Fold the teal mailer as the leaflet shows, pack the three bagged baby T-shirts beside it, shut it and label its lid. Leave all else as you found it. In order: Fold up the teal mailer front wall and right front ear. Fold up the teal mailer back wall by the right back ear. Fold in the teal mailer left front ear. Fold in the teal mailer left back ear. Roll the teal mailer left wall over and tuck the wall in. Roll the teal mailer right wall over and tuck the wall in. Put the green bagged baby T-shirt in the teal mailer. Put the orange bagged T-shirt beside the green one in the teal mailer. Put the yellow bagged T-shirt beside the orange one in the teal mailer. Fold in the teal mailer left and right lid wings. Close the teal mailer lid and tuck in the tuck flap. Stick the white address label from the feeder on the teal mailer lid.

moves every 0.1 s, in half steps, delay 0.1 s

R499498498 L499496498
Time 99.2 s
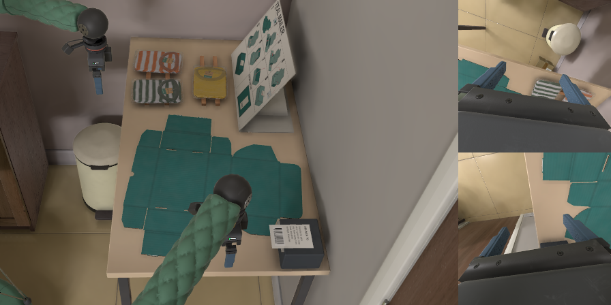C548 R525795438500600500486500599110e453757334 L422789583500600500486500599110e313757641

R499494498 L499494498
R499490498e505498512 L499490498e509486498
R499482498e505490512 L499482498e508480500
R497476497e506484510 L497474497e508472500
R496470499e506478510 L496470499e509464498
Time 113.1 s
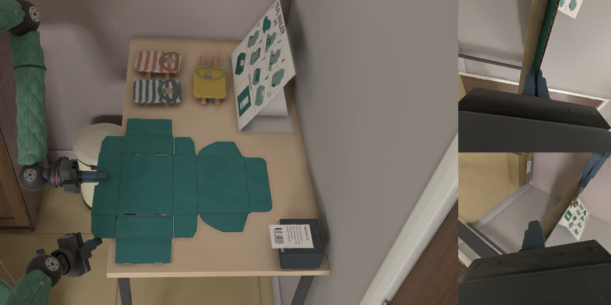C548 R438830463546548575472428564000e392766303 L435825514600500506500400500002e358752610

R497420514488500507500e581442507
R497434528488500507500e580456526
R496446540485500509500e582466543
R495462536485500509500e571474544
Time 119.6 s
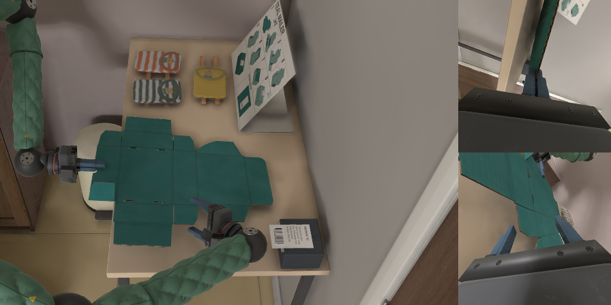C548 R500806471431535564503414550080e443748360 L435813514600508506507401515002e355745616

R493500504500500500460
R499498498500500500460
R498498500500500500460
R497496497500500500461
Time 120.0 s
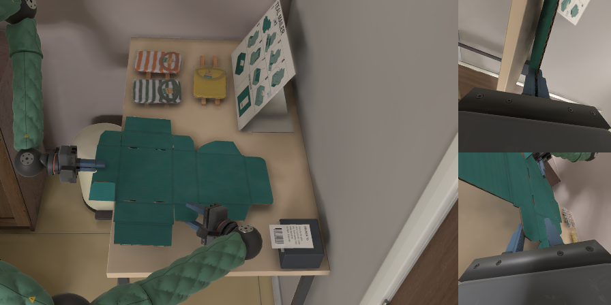C548 R499807472431535564503414550018e443748360 L435813514599508507506401515002e355746616

hold
hold
R498498500498500500500 L499500498502502499500
R498506501483500496500 L499510498505502497500e514504493
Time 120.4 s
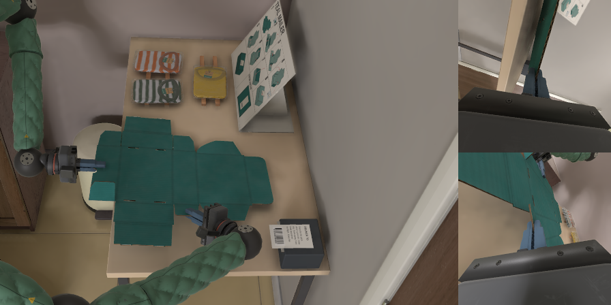C548 R499807472431535564503414551002e443748360 L435813514600507506506401514002e355746616

R497512505467498494500 L499522498509502496500e517510488
R498514508461498492500 L499528498512502495500
R496516509461498490500 L499528498511502497500
R493516511461500484500e527460531 L499524498510504509500
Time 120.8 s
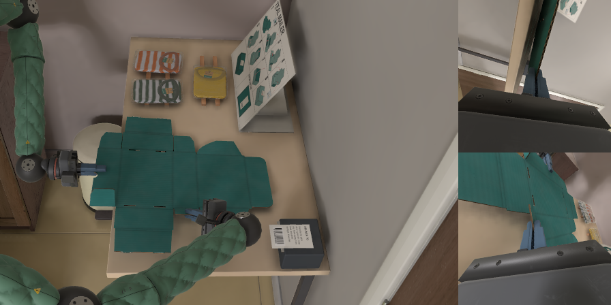C548 R499811474433554550498431572002e447741363 L435819514600504506503400507002e356749613

R489512510460500478500 L499518498509504523500
R485504511463502466500 L501510496505502536500
R479498509468504455500 L503502497505502545500e516460518
R476490506474506454500 L505490497502502550500
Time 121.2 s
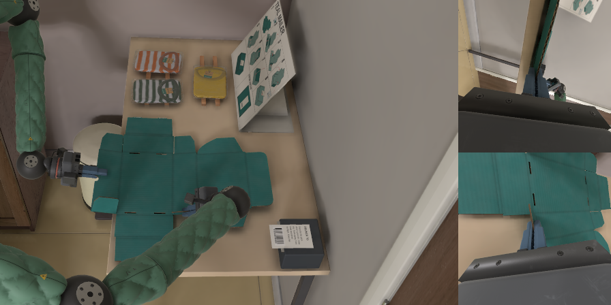C548 R496813476451581533486456589002e452729359 L436822514596527506527404502003e357744616

R476486504478506455500 L507484498497500553500
R476488506478508457500e518448500 L509484498497500555500e531442516
R473490508478510457500e518448509 L511484499497500555500e543438511
R471494507480512458500e517456516 L513484499497498555500
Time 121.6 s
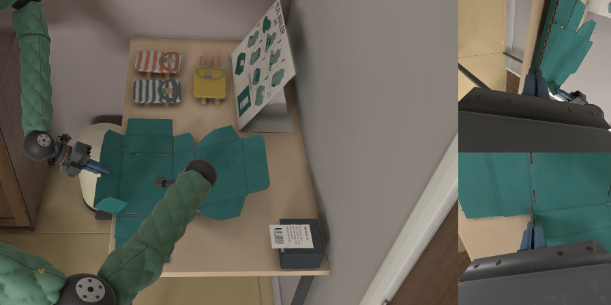C548 R492811478480596521482476595002e455719356 L437820514582558504558418503003e360735620

R469496507481512458500e515466524 L513484499497498555500
R469498507483514461500e514478536 L515486498497498553500
R469502507485516461500e511490540 L517486498498498551500
R470504505489512462500e507502539 L517488498500498551500
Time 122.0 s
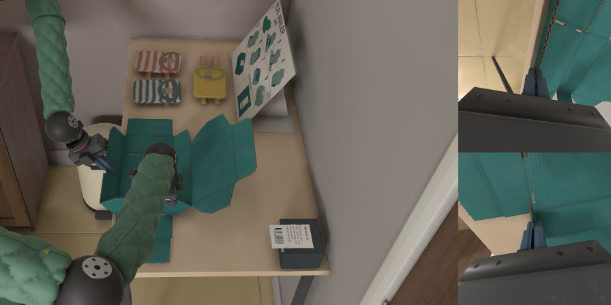C548 R486810480521598506490496599002e459709360 L440817515547588502588453505003e372718621

R471506501493508463500e503512530 L519490498499498553500
R472510497498504465500e499522522 L519492498498498551500
R472512495501500463500e496528517 L519494498499498547500
R474514496501500461500e495532521 L513496497500498535500
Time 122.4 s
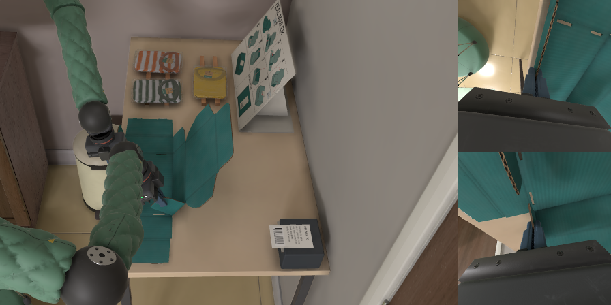C548 R482811481548588503494499600002e459710363 L443816515514599500599486505003e381711618

R476516496501500463500e494538525 L507496498500498516500
R478518499501498463500e493540527 L500498498501498504500
R478520499501498463500e491544529 L500498500
R484518498500500475500e492536523
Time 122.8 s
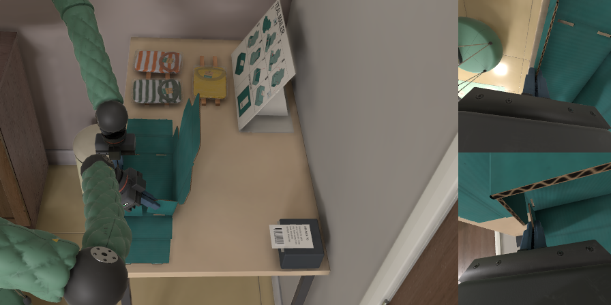C548 R477814480575566505494500600002e458718369 L445815515502600499600498505003e387709615

R490516498499500489500e494524515
R494514499499500496500e495518511
R495516497499500498500e496516509
R497514497e497514505
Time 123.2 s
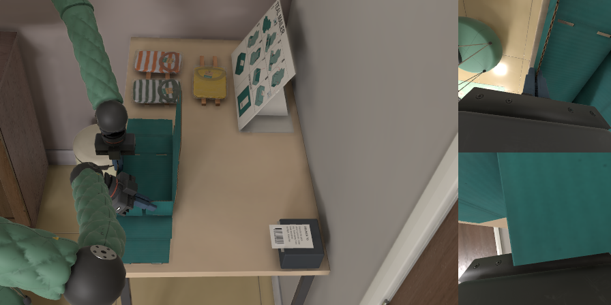C548 R476815480581558505494500600002e457721371 L445815515503600499600498506003e387709615

R497514497500498502500e497512503
Re499508506
hold
Le503510495
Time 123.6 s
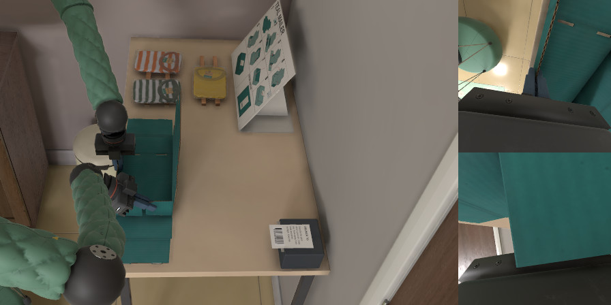C548 R476815480581558505494499600002e457721371 L445815515502600499600498506002e387709615

Le493528496
Le482546498
Le476554498
Le476554496
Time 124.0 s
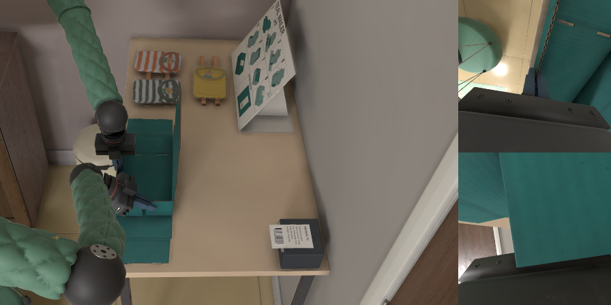C548 R476815480581558505494500600002e457721371 L445815515502600500600498505002e383714616

Le477554494
L499498496e477556492
Le476556490
Le476556488
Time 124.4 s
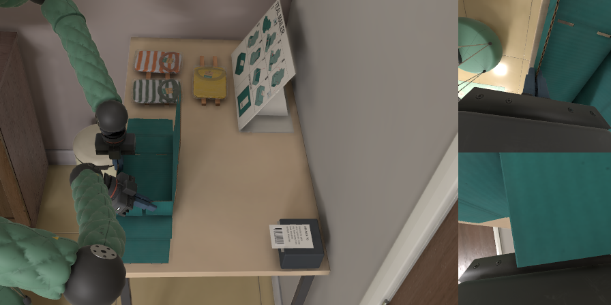C548 R476815480581558505494500600002e457721371 L445815515502600499600498505002e375727616

Le477556486
Le475558486
Le477554484
Le478554482
